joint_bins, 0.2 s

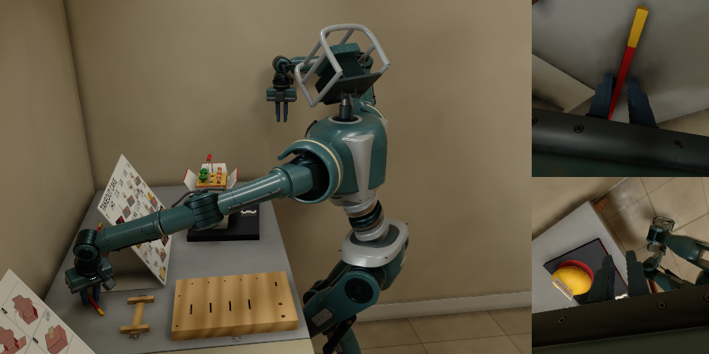R joints 153 53 -137 106 -56 91 -70, 396 -297 292, 0 1 -100, -95 -30 0, 16. L joints 82 64 -105 36 -57 63 122, 507 630 15, 30 -13 -95, 39 92 0, 20. Torso joints 341. Base. Camera -479 1391 836, 45 -80 -38, -87 -48 -2

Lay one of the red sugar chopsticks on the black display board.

128 128 128 128 128 128 128 37 128 128 128 127 129 129 128 42 128 128 128 128
